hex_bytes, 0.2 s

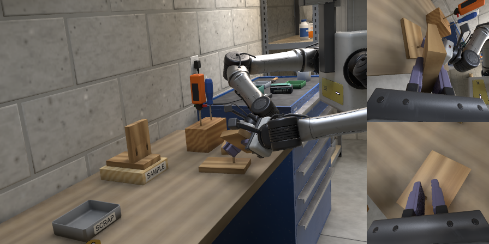R 114 412 1276, -73 63 -25, -32 1 95, 16. L 156 332 1106, -35 31 88, 51 -72 46, 19. Base. Camera 471, -2 23 97, 100 10 0

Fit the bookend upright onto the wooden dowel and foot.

7C2808824800800800D3D84385C7F58166AE949FF8800800800
